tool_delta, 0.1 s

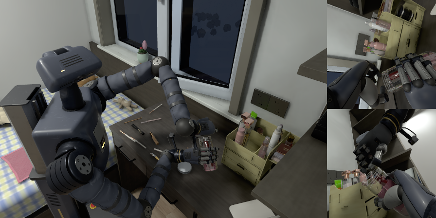R 229 745 724, 98 8 20, 20 -70 -69, 36, tips 15 22 125, 20 81 127, 4 63 125, -13 78 122, -28 83 109. L 190 687 769, 2 81 59, -97 17 -19, 15, tips 17 -26 107, 17 -68 108, 7 -44 67, -10 -40 59, -22 -40 54. Base. Camera 880, 0 57 82, 100 0 0

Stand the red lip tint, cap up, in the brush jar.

R500500500500500500485t499531493i501490500m500490496r500497499l501493501 L500500500500500500499t500500500i500500500m500500506r500499504l501501503
